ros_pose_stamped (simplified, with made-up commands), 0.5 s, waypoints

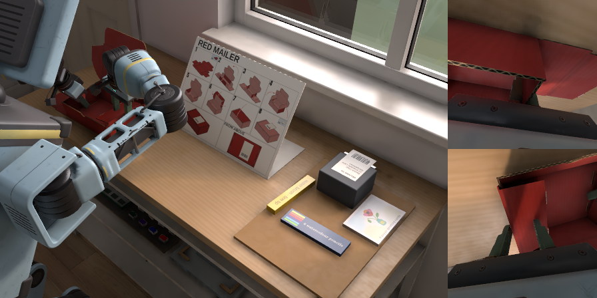R 557 15 77, 8 17 -98, 9 98 17, 43. L 577 216 18, 43 -5 -90, 13 99 0, 2. Base. Camera -374 -970 1009, 65 41 -64, 54 -84 0
right_pose: {position: {x: 0.5570, y: 0.0148, z: 0.0765}, orientation: {x: 0.048, y: 0.994, z: 0.086, w: 0.038}}
right_gripper: {position: 0.0425}
left_pose: {position: {x: 0.5767, y: 0.2165, z: 0.0178}, orientation: {x: 0.065, y: 0.973, z: -0.014, w: 0.220}}
left_gripper: {position: 0.0024}
base: {forward: 0.0000, left: 0.0000, turn_left: 0.000}

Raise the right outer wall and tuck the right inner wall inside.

right_pose: {position: {x: 0.5584, y: 0.0144, z: 0.0741}, orientation: {x: 0.047, y: 0.995, z: 0.082, w: 0.035}}
right_gripper: {position: 0.0424}
left_pose: {position: {x: 0.5785, y: 0.2169, z: 0.0181}, orientation: {x: 0.068, y: 0.973, z: -0.014, w: 0.221}}
left_gripper: {position: 0.0037}
base: {forward: 0.0000, left: 0.0001, turn_left: 0.000}
